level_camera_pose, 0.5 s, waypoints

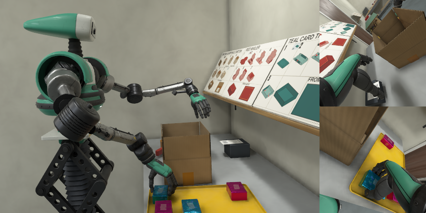R -18 472 996, -10 100 0, 99 10 -4, 52, tips 15 11 124, 21 78 125, 4 78 125, -12 78 122, -27 75 109. L 210 271 1459, 21 97 -14, -15 18 97, 96, tips 15 12 123, 21 -106 124, 4 -107 125, -13 -107 122, -28 -104 102. Base. Camera 503, -1 14 99, 100 6 0
R495618499490600500599510496052t500500500i500500500m500500500r500500500l500500500 L553568615521597486485518597096t500500500i500500500m500500500r500500500l500500500 B500500500

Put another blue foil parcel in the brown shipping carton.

R507576503486598483592519534038t500511499i500492499m500496499r500499500 Lt500499500l500499500
